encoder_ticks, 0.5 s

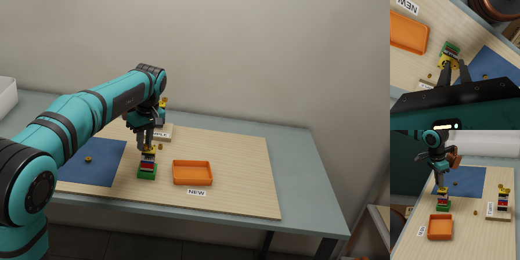R joints 3 -5 105 0 80 -59, 600 -26 961, 0 0 -100, -83 55 0, 19. Camera -322 -348 1652, 83 15 -53, 26 -96 13
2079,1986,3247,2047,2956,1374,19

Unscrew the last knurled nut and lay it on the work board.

2010,1960,3259,2047,2969,1372,0
